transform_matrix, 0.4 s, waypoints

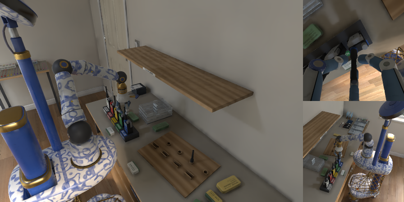R 387 211 205, 1 0 -100, -89 -45 -1, 25, tips 0 -20 146, 17 8 146, -18 12 147. Base. Camera -4 -787 915, 44 73 -51, 85 -53 -2
matrix: 0.454 -0.891 0.007 0.387 -0.891 -0.454 -0.001 0.211 0.004 -0.006 -1.000 0.205; gripper: 0.025; thumb: 0.000 -0.020 0.146; index: 0.017 0.008 0.146; middle: -0.018 0.012 0.147
base: 0.000 0.000 0.000

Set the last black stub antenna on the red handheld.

matrix: 0.481 -0.877 0.009 0.389 -0.877 -0.481 0.000 0.204 0.004 -0.008 -1.000 0.266; gripper: 0.030; thumb: 0.000 -0.023 0.146; index: 0.020 0.011 0.147; middle: -0.020 0.012 0.147
